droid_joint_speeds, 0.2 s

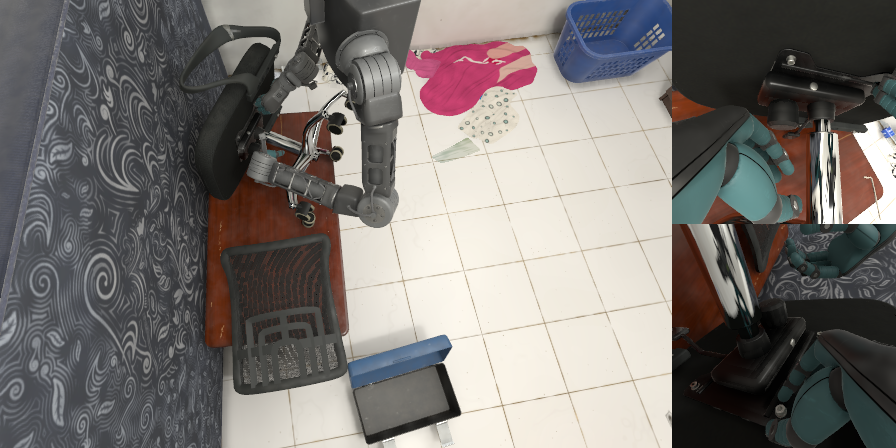R joints -19 29 -56 131 -50 -71 -4, 290 -105 690, 53 -57 -62, 64 75 -15, 11, tips 15 28 124, 16 65 125, 6 44 74, -10 40 66. L joints 2 41 -35 115 64 -73 33, 288 92 667, -69 -38 -62, -73 42 55, 22, tips 15 -29 124, 21 -66 126, 4 -66 125, -12 -66 122. Torso joints 243. Base. Camera 322 795 1839, -12 -32 -94, -95 32 1

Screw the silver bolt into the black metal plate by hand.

[0.57, -1.08, 0.04, -0.66, 0.37, -1.75, -1.72, 0.89, 0.000, 0.000, 0.000, 0.000, 0.000, 0.000, 0.000, 0.000, 0.000, 0.000, 0.000, 0.000, 0.01, -0.02, -0.01, -0.02, -0.01, 0.00, 0.00, 0.77, 0.000, 0.000, 0.000, 0.000, 0.000, 0.000, 0.000, 0.000, 0.000, 0.000, 0.000, 0.000, 0.004, 0.000, 0.000, 0.00]
